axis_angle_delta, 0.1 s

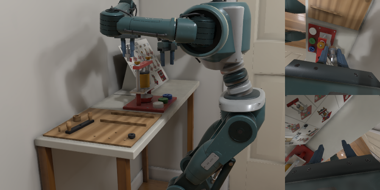R 348 -370 152, 0 0 -100, -48 -88 0, 59. L 421 5 254, 1 0 -100, 100 1 1, 27. Base. Camera -170 1353 455, 35 -90 -26, -93 -36 -3

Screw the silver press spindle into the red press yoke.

right position: 0.0 0.0 0.0
left position: -1.6 -3.1 0.7; rotation: 0.00 0.00 1.00 9.5; gripper: 0.1
base: 0.0 0.0 0.0
